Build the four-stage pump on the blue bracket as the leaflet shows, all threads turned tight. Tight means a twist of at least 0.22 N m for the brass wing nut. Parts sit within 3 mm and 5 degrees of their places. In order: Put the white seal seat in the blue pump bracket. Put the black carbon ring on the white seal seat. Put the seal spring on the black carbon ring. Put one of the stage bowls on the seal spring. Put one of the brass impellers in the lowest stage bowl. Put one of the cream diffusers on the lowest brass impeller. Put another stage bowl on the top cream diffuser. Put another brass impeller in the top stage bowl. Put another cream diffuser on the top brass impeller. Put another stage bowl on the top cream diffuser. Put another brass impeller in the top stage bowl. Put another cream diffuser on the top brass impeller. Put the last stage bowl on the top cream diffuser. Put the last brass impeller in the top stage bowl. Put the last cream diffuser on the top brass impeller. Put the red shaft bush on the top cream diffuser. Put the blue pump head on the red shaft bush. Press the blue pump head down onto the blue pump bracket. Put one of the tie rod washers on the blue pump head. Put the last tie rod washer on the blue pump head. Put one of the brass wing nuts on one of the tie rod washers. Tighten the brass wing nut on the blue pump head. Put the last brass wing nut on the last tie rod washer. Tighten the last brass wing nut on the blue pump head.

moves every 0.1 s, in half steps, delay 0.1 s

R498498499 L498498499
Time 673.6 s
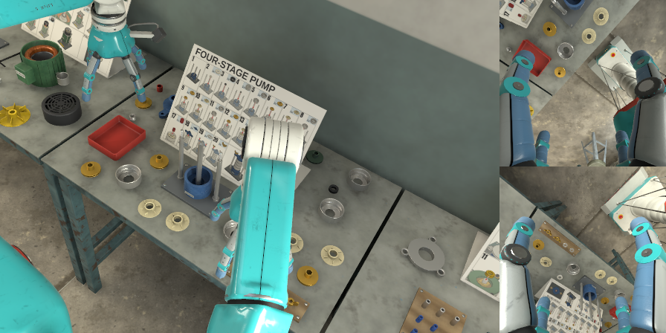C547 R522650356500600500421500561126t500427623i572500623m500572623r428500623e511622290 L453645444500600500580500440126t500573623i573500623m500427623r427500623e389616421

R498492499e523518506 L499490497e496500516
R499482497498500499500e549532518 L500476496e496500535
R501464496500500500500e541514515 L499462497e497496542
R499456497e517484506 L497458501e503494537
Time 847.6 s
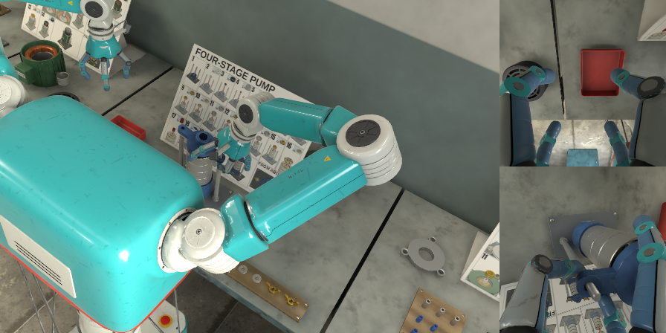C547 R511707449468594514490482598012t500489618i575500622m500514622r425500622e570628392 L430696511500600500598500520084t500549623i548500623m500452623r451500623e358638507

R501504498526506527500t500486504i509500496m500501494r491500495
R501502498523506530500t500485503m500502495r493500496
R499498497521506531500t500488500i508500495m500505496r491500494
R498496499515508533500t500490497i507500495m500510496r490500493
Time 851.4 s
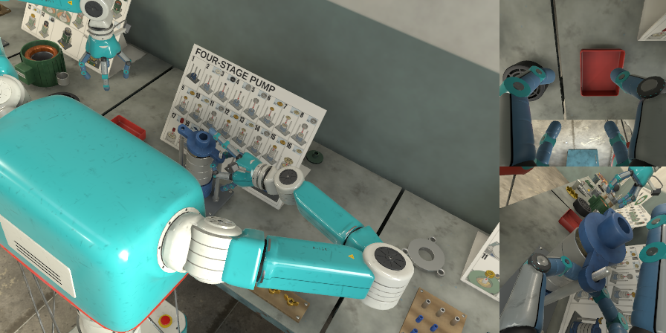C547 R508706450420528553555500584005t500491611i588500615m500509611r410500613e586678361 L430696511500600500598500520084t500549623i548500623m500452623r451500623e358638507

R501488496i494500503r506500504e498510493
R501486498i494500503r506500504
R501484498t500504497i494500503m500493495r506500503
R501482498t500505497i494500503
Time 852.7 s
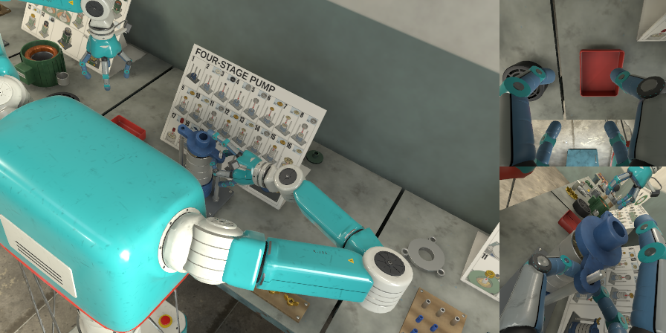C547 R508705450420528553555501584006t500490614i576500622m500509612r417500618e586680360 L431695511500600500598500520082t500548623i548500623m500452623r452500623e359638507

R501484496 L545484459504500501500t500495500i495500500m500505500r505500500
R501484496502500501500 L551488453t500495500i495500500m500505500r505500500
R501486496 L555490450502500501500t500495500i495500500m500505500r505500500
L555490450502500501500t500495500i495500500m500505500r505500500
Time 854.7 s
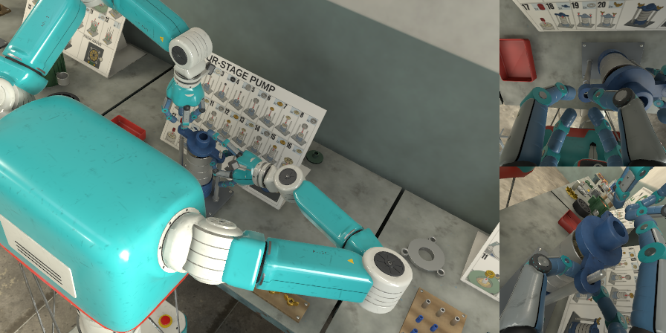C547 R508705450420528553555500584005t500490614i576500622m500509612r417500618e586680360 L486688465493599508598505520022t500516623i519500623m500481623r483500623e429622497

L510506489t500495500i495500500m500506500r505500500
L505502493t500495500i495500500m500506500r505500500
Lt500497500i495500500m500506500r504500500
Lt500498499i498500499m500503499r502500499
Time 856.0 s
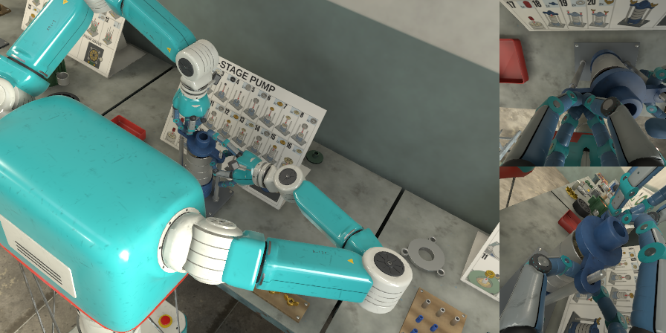C547 R508705450420528553555500583005t500490614i576500622m500509612r417500618e586680360 L489692463493599509598505520000t500506625i508500624m500493625r492500625e433624496

L496510499m500508496
L496512499e501500498
L496516499m500507496
L496518499r509500495
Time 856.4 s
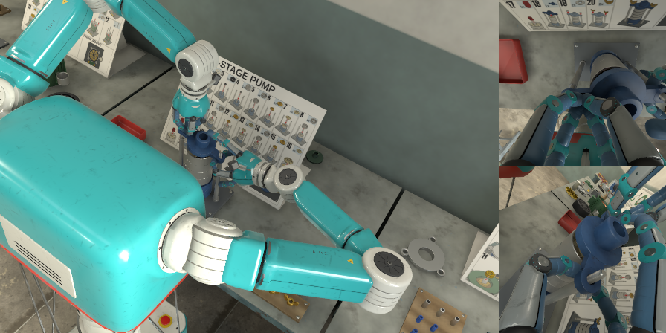C547 R508705450420528553555500583005t500490614i576500622m500509612r417500618e586680360 L489692463494599509598504520000t500506624i508500624m500494624r493500625e433623495

L496520499t500494497
Lt500492495i490500495m500511494r512500493
hold
Li489500495r513500494
Lt500492496m500511495r513500494
hold
R501492498 L496522499
L496524500
R501494498 L496526500
R501496498 L496530500
L496532500t500494497i493500497m500507497r509500496
R503498499 L496534500r508500496
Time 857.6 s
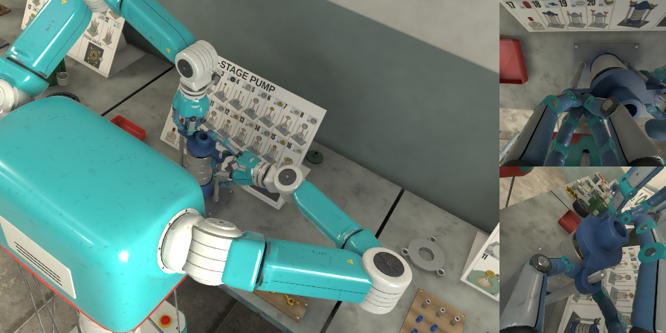C547 R508705450420528553555500583005t500491613i576500622m500509612r417500618e586681360 L489692463494599509598504520000t500506624i508500623m500494623r493500625e433623495

Lt500495497m500506497
Lt500492495i490500495m500510494r512500493
hold
Li489500495m500511495
Lt500492496
hold
L496532500
L496522499
L496510499
R501496498 L497498497
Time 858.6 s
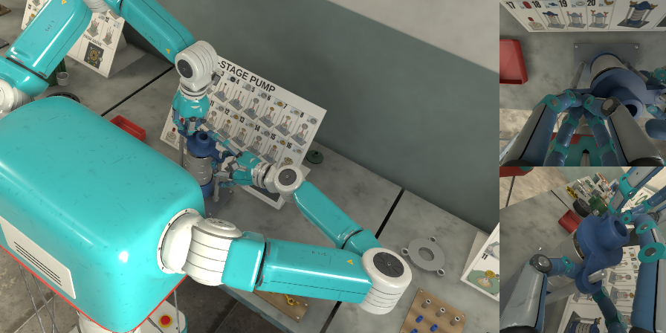C547 R508705450420528553555500584004t500491613i576500622m500509612r418500618e586681360 L489692463494599509598504520000t500506624i508500623m500495623r493500624e433624495

L497486497i490500495m500510495r512500494
L498474499t500500498i498500497m500502497r504500496
L500466500t500514500i512500500m500487500r488500499
L501476496t500521500i521500500m500477500r478500499
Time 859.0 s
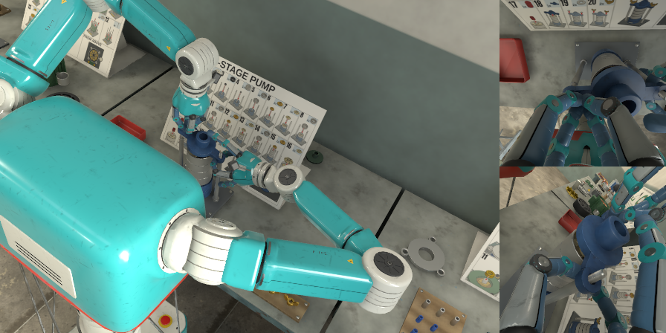C547 R508705450420528553555500584004t500491613i576500622m500509612r418500618e586680360 L489690463493599509598505520000t500506624i508500623m500494624r492500624e432623495

L502488494t500519500i521500501m500477500r478500500
L504494495t500514499r485500500
L504494495i507500500
L504494495
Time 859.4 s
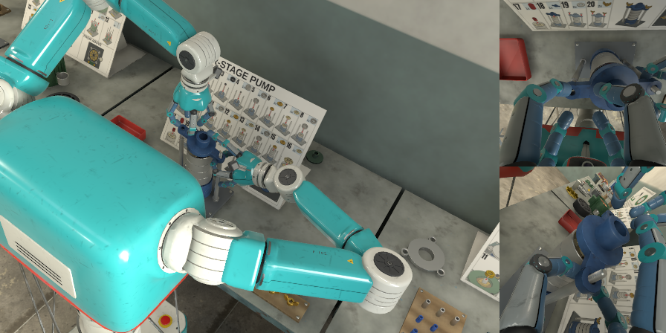C547 R508705450420528553555500584004t500491613i576500622m500509612r418500618e586680360 L490687463493599509598505520041t500527623i528500623m500473623r472500623e432622494

L504494495t500501500
L504494495
L504494495
L504494495
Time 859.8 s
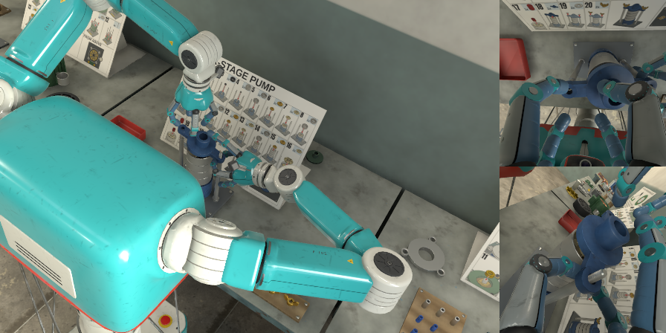C547 R508705450420528553555500584004t500491613i576500622m500509612r418500618e586680360 L491686462493599509598505520048t500531623i530500623m500469623r470500623e433622493

L505494493
L510498489502500501500
L517504483504500501500
L522506480504500501500
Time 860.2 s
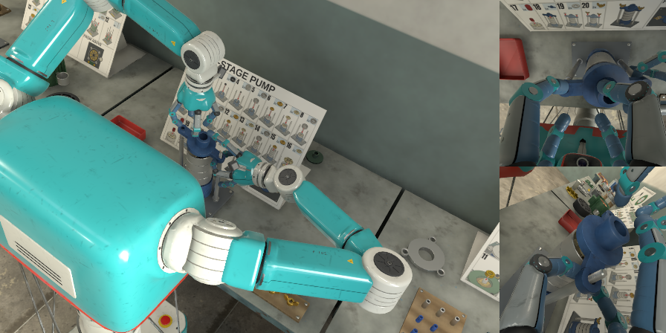C547 R508705450420528553555500584004t500491613i576500622m500509612r418500618e586680360 L492685461493599509598505520048t500531623i531500623m500469623r470500623e435621492

L522504480504500501500
L522504480504500501500
L521506482
L512512490502500501500
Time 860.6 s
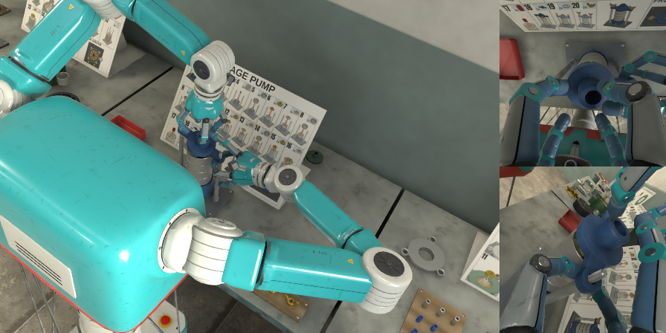C547 R508705450420528553555500583004t500491613i576500622m500509612r418500618e586680360 L497687457492599512598506520048t500531623i531500623m500469623r470500623e441622487

L501518498
L496522500
L496520500
L496512499
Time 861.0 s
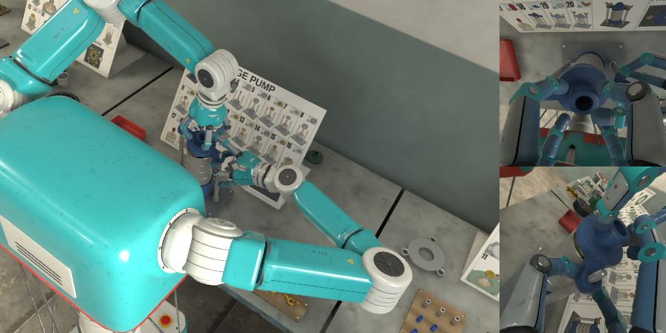C547 R508705450420528553555500583004t500491613i576500622m500509612r418500618e586680360 L499691456491599512598506520048t500531623i531500623m500469623r470500623e443624486

hold
hold
Lt500496500i495500500m500504500r504500500
Lt500488500i488500500m500512500r512500500
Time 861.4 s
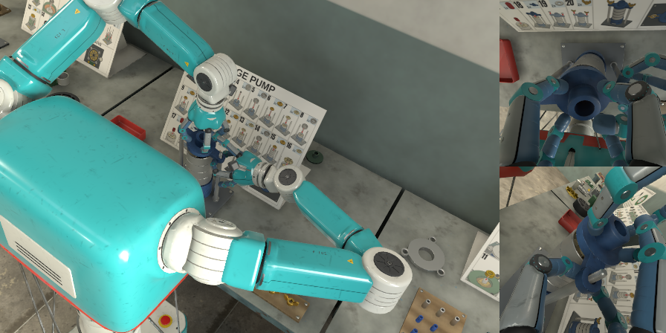C547 R508705450420528553555500583004t500491613i576500622m500509612r418500618e586680360 L498693456491599512598506520048t500531623i530500623m500469623r470500623e443625487

Li488500500
Lt500497499i495500498m500504498r505500498
Lt500490495i485500492m500513493r514500493
Lt500480488i472500482m500526484r527500483
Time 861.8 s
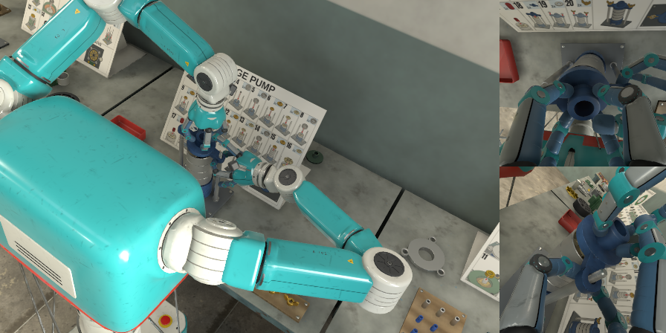C547 R508705450420528553555500583004t500491613i576500622m500509612r418500618e586681360 L498693456491599512598506520032t500524623i522500623m500479622r477500623e443625487

Lt500474484i466500476m500531479r533500477
L499496497t500475485m500530481
Li468500478m500529481
Lr532500479
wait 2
R501494498 L500496500497500501500
R501490498 L500496500495500502500
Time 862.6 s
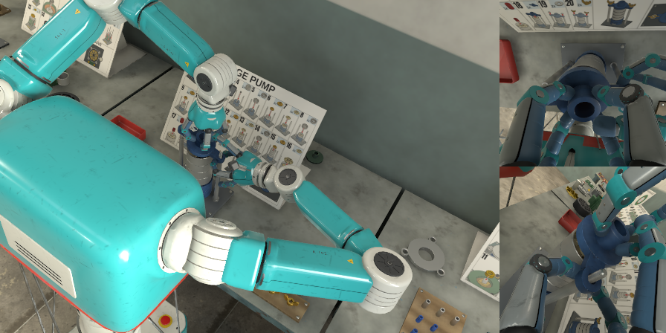C547 R508705450420528553555500583004t500491613i576500622m500509612r418500618e586680360 L498693456491599512598506520029t500523622i521500622m500480621r478500622e443625487

R501488498 L502496501495500502500
R501486498 L503496503497500503500
R501484498 L503496503497500503500
R501482498 L503496503495500502500i469501480r533501478
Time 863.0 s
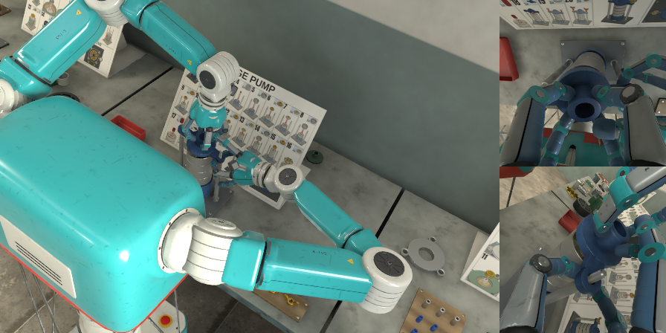C547 R508705450420529553555500584004t500491613i576500622m500509612r418500618e586680360 L499693457489599509598509520029t500523622i521500621m500480621r478500622e444626488

L504496506495498502500
L504496506497498503500
L504496506i469501480r534501477
hold
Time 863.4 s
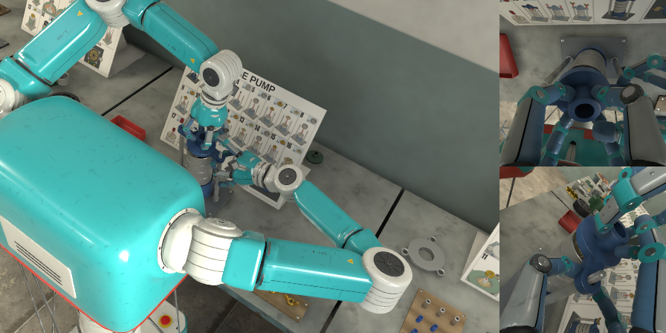C547 R508705450420528553555500584005t500491613i576500622m500509612r417500618e586680360 L499693457487599505597512520029t500522622i520500621m500480621r478500622e444628489

hold
R501480498 L505496508498500499500
L507496509497500501500
R503478499 L509496512497500501500t500477486i469501480m499530481r534501476
R503476499 L510496514i470501481m499530481r534501476
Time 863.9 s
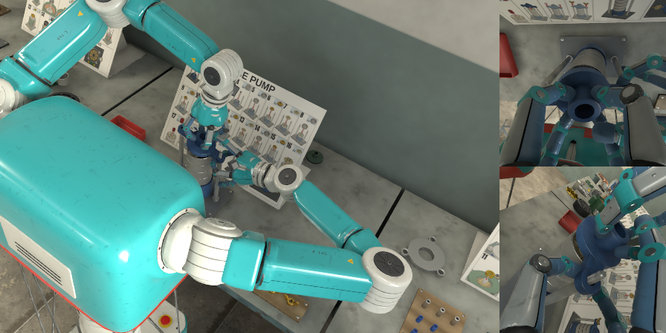C547 R508705450420528553555501584005t500491613i576500622m500509612r417500618e586680360 L499693457486599504597513519029t500522621i520500621m500479621r477500622e444628489

L510496514498500499500t500478487i470501480m499531480r534501476
R503476499 L511496517i469500479m500532478r534500477
Rt500508494m500491493r505500503 L512496515500498500500
hold
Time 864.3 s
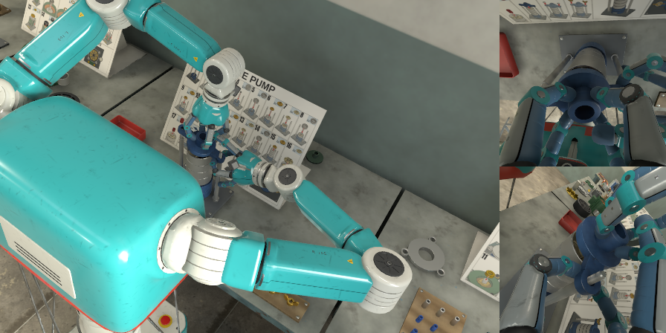C547 R508705450420528552555501584005t500491614i576500622m500510613r417500618e586680360 L499693457485599502597515518029t500521621i519500621m500479622r476500622e444629490

hold
hold
L512496515503498497500
L511496517507498494500
L511496517507498494500
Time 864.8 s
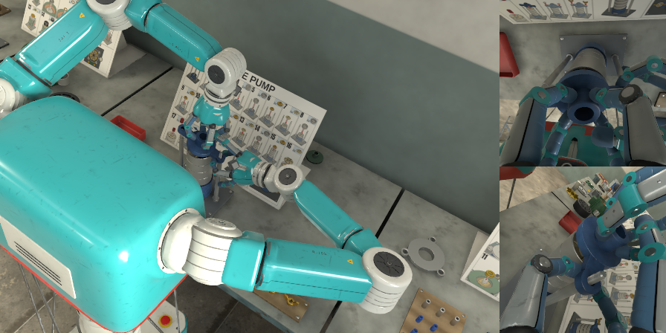C547 R508705450420528552555501584005t500491614i576500622m500510613r417500618e586680360 L499693458484599502597515518029t500519620i518500620m500477622r475500623e445630489

L512498519507498494500
L514498520508498495500
L512498519509498493500t500484490i474500482r538500476
Lt500487492i478500484
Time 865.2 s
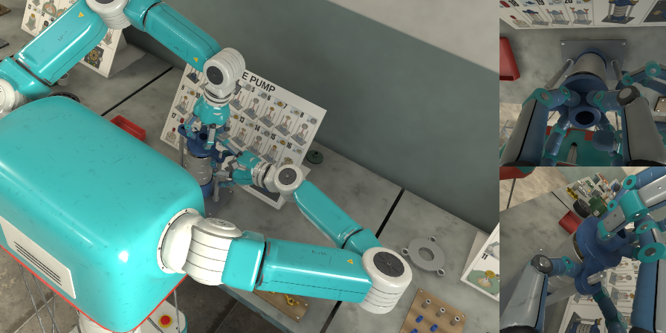C547 R508705450420528552555501584005t500491614i576500622m500510613r417500618e586680360 L500693459487599506597512519025t500512617i511500618m500474622r471500623e444628489

Rm500489493r506500503 L509498512t500490494r541500475
Li480500485
Lt500489493
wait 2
L503498503506500496500
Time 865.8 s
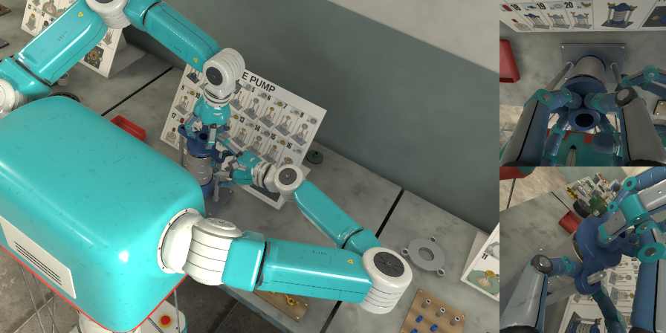C547 R508705450420528552555501584005t500491614i576500622m500509614r418500618e586680360 L500693459487599507597511520025t500512617i511500618m500473622r471500623e444628489

R502474501 L499498497509500493500
Rt500509493 L493498491509500493500
R503472499 L489498483507500494500i479500484
L487500478508500495500r540500475
